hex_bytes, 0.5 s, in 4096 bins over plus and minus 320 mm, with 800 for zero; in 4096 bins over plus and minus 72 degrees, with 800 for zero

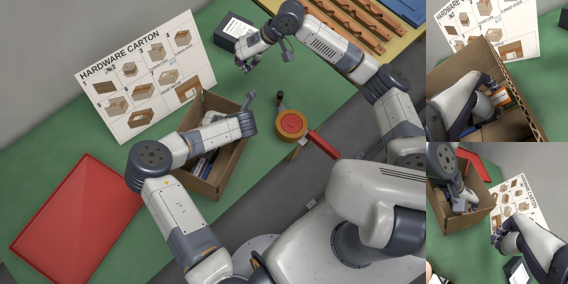R 101 992 649, 4 100 0, -99 4 -11, 0, tips 15 42 123, 22 51 126, 4 50 125, -13 51 122, -28 53 110. L 12 1144 518, 11 99 10, 90 -5 -44, 35, tips 15 -20 124, 23 -70 126, 6 -70 125, -10 -42 56, -22 -42 51. Base. Camera 2030, 0 93 38, 100 0 0

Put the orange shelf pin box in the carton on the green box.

800800800800800800FFF8008008008008008008008008008008008008008008008008008008008008007AB7FA8A081C80778B80E80378A81580580E81180180A814800800800
